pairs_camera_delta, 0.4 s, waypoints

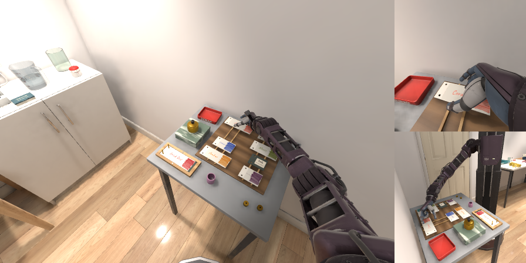R 204 -51 808, -59 18 79, 58 -59 56, 37, tips 13 5 105, 13 73 105, 5 36 63, -9 34 55, -19 34 49. Base. Head -10 47. Camera 1388, 0 -69 -73

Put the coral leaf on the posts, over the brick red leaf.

position x=+11 y=-7 z=+8 rotation rx=-0.1 ry=+0.2 rz=+0.0 grip=+1 thumb thumb_x=+0 thumb_y=+0 thumb_z=+0 index index_x=+0 index_y=+0 index_z=+0 middle middle_x=+0 middle_y=+0 middle_z=-1 ring ring_x=+0 ring_y=+0 ring_z=+0 little little_x=+0 little_y=+0 little_z=+0 | base forward=+0 left=+0 turn_left=-0.1
